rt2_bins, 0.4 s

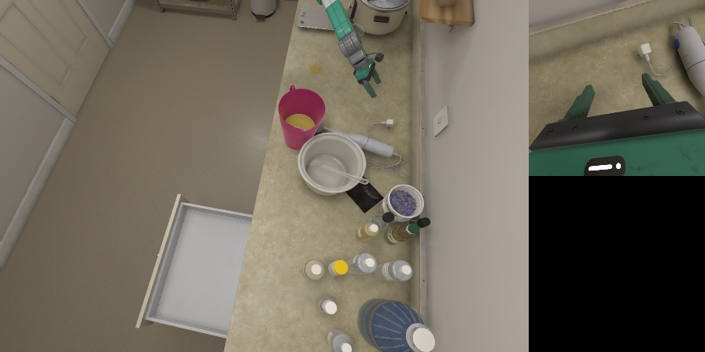R 679 -258 1012, 67 -29 -69, -23 -96 17, 85. Base. Camera 387 -1111 2014, -10 35 -93, 98 18 -4

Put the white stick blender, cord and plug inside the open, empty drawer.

0 128 128 128 128 128 128 59 126 57 128
